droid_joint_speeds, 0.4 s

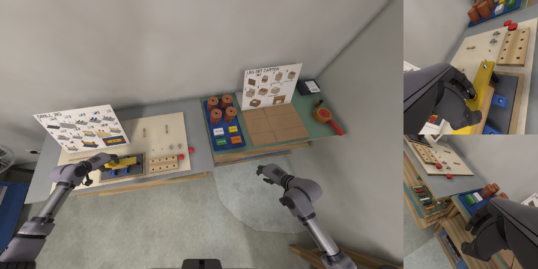R joints -34 40 129 41 -52 -14, 312 -316 187, 0 0 -100, 82 57 0, 22, tips 15 29 124, 22 66 126, 5 65 125, -11 40 66, -27 38 60. L joints -17 55 94 74 -46 -38, 380 516 146, -4 4 -100, -86 51 5, 31, tips 15 -23 124, 22 -69 124, 5 -69 124, -11 -40 66, -27 -38 60. Torso joints 638. Base. Head 0 66. Camera 221 1 929, 41 0 -91, 0 -100 0

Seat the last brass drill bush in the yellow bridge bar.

[0.00, 0.00, 0.00, 0.00, 0.00, 0.00, 0.78, 0.000, 0.000, 0.000, 0.000, 0.000, 0.000, 0.000, 0.000, 0.000, 0.000, 0.000, 0.000, 0.000, 0.000, 0.000, 0.01, 0.01, 0.00, 0.00, -0.01, 0.01, 0.57, 0.000, 0.000, 0.000, 0.000, -0.005, 0.001, 0.000, -0.005, 0.001, 0.000, 0.000, 0.000, 0.000, 0.000, 0.000, -0.001, 0.000, 0.000, 0.000, 0.00, 0.00]
